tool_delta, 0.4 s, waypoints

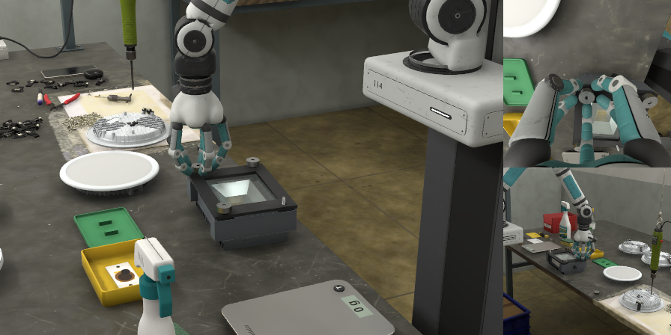R -103 625 1483, 0 100 0, 87 0 -49, 34, tips 0 -25 147, 23 -7 147, 15 20 146, -15 20 146, -24 -8 147. Camera 716, 0 39 92, 100 0 0

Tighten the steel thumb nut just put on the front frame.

R500500500500500465499t500501500i500500500m500500500r500500500l500500500
